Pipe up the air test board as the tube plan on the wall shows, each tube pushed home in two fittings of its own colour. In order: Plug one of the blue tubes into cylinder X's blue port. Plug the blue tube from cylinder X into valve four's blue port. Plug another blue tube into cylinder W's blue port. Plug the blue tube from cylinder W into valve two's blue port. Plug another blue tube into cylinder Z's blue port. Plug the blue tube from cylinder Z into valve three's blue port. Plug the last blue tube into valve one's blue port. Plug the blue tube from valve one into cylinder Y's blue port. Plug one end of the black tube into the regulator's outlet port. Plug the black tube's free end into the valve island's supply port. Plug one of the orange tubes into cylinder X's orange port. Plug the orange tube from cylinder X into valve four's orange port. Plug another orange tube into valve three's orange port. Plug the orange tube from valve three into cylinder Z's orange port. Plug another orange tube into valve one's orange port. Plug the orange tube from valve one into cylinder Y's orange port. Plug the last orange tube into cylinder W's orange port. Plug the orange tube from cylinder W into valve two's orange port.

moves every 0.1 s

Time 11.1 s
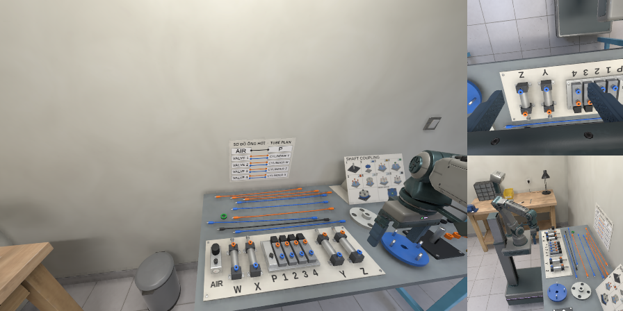C526 R609601321500600501400500491110e562534247 E495526

hold
R500498500
R500492500e500492500
R500483500e500483500
R500475500e500477500
R500473500e499477500
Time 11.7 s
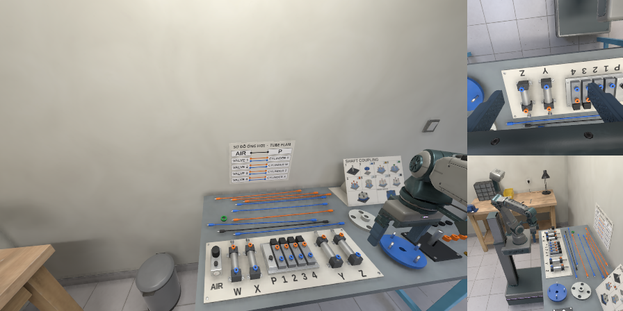C526 R609600321500600500400500491110e562534247 E495526

R500475500e499478500
R500477500e500478500
R500477500e500478500
R500478500e500478500
R500479500e500478500
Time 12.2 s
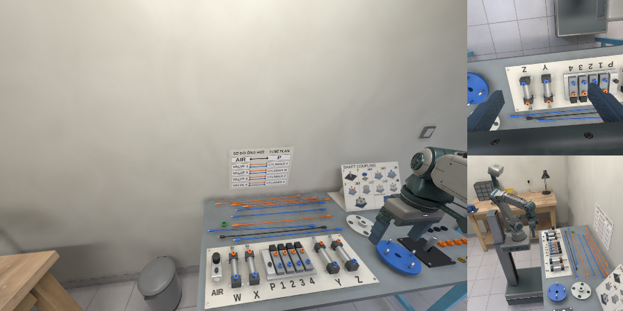C526 R608599321500600500400500491110e562534247 E495526

R500480500e500478500
R500484500e501478500
R500492500e501486500
hold
hold
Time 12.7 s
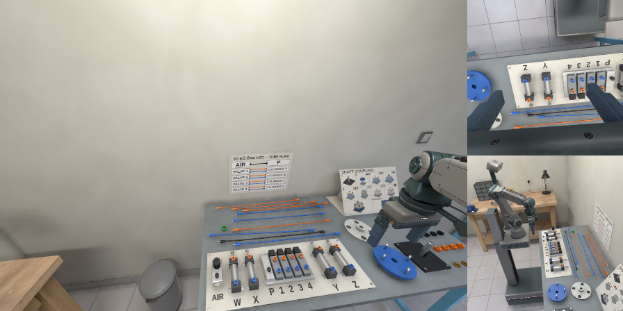C526 R609602321500600500400500491110e562534247 E495526

hold
hold
hold
B500500498
B499500490
B497500478
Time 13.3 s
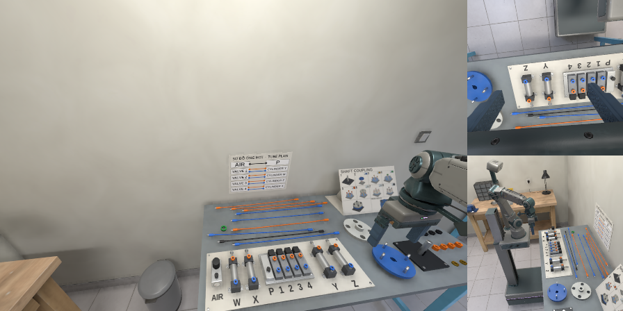C526 R609601321500600500400500491110e562534247 E495526

B496500463
B495500450
R501500499 B494500440
B492500431
B491501424
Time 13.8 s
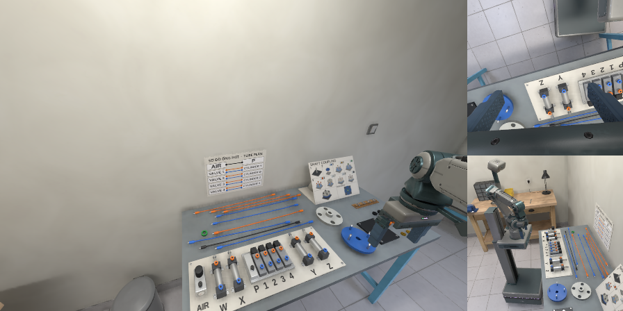C526 R609601321500600500400500491110e562534246 E495526

B491501418
B491501415
B491501415
B491501416
R500499499 B491501418
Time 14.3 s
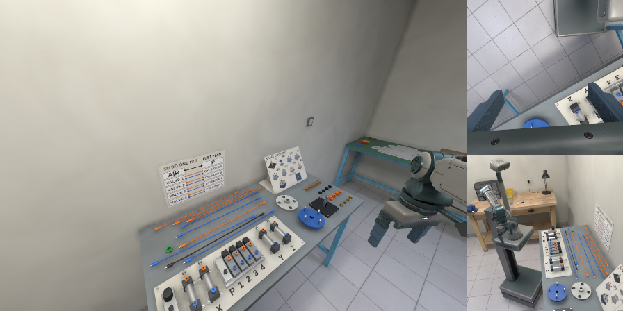C526 R609601321500600501400500491110e562534248 E495526

B491501424
B492501431
R500500500 B493500441
B495500451
B496500463
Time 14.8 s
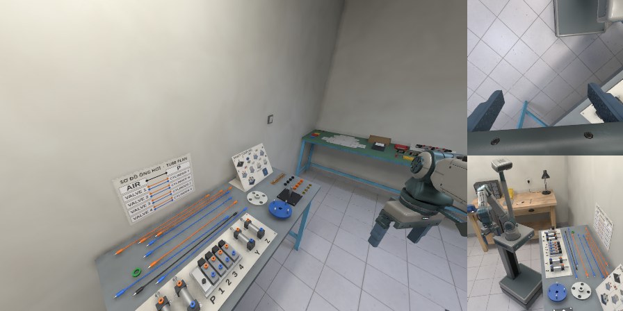C526 R609601321500600501400500491110e562534247 E495526

R499500501 B498500476
B499500488
B508500489
B522500475
B539499454
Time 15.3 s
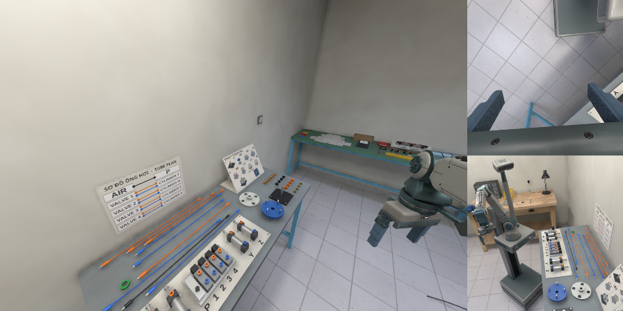C525 R609601321500600501400500491110e562534248 E495526

B549497438
B552497435
R501500499 B545498445
B532499462
B515499482
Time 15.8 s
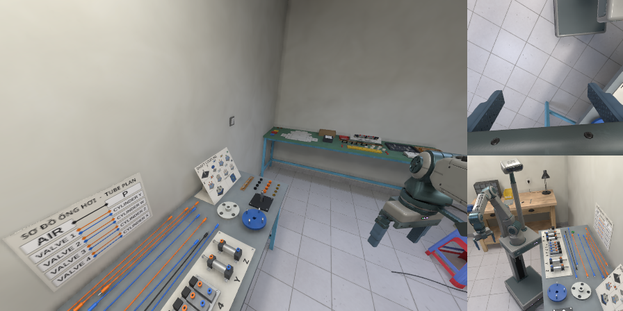C526 R609601321500600500400500491110e562534245 E495526

B504500501
R499499498 B501500517
R499500500 B505500529
R499501503 B508500539
B511500548
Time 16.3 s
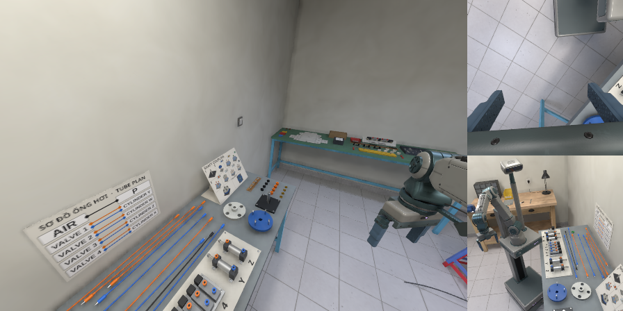C526 R608601321500600501400500491110e562534246 E495526

B512500556
R499499500 B514501564
B516501572
B518501578
R500500501 B518501582
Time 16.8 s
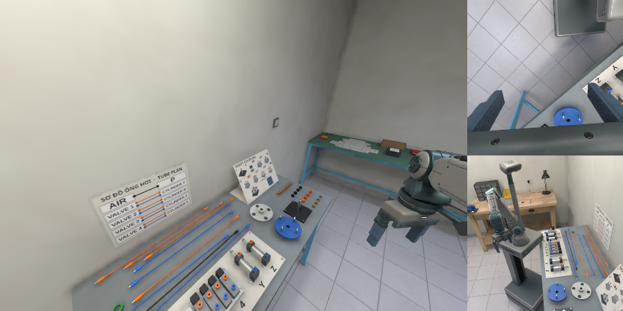C526 R608601321500600500400500491110e562534245 E495526

B519501586
B519501589
R499500500 B520501590
B519502590
B519502587
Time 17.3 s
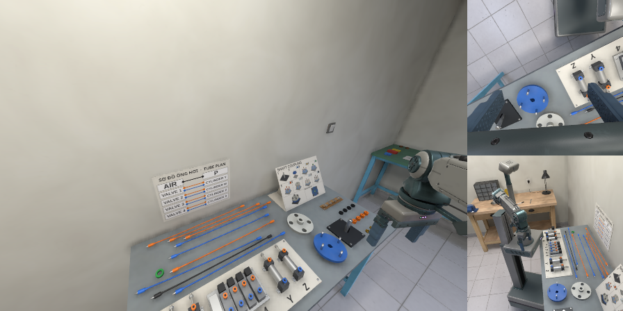C526 R608601321500600500400500491110e562534245 E495526

B518501583
B517501576
B515501571
B514501565
B512501555
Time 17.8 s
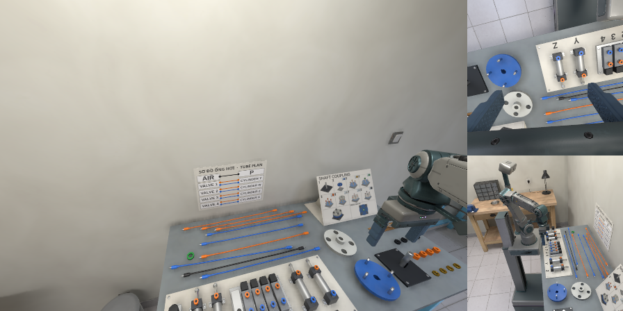C526 R608601321500600500400500491110e562534246 E495526

B510501545
R501500499 B508501534
B506500524
B503500513
hold
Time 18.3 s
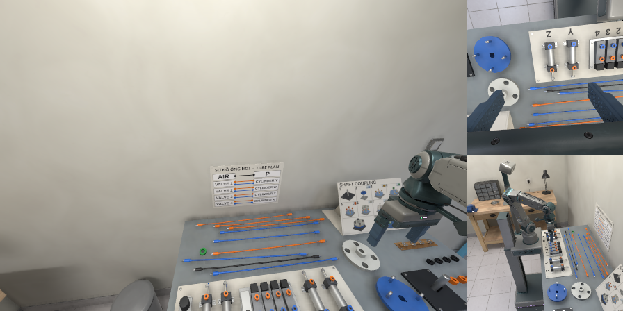C526 R608601321500600500400500491110e562534246 E495526

hold
hold
hold
E500502
E504519
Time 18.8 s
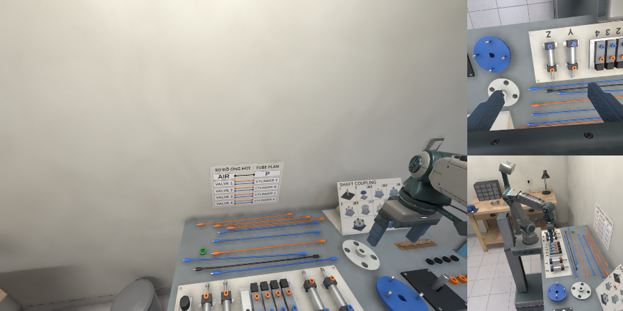C526 R608601321500600500400500491110e562534247 E495526

E509549
E515581
E519600
E519597
E514572
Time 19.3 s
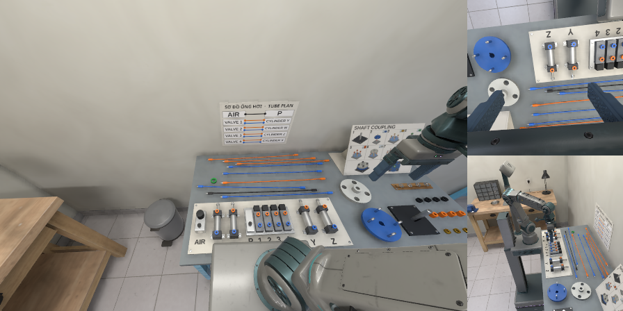C549 R615592316500600500400500499110e563525245 E499549

hold
hold
hold
hold
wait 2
R494503502
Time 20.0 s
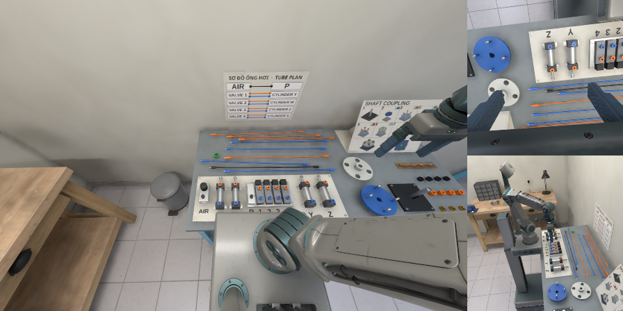C554 R617590315500600500400500501110e563523246 E500554

R486507505499500500493
R473513509498500500500
R461518513496500500488
R448524516492500500500
R440528519489500500493e482491528
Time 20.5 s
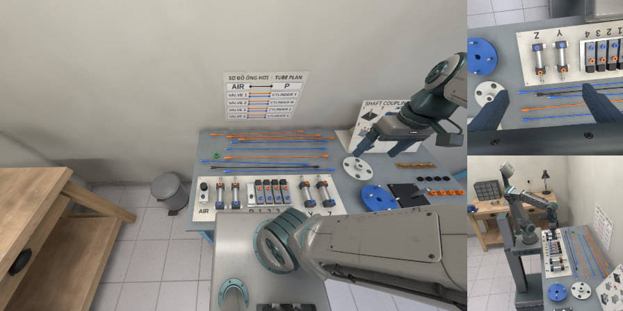C554 R602598320500600495400500501096e558521249 E500554

R436531521486500500500e477491540
R436531521486502501493
R436530520486512502500
R436529520486523502494
R437528520487531503500
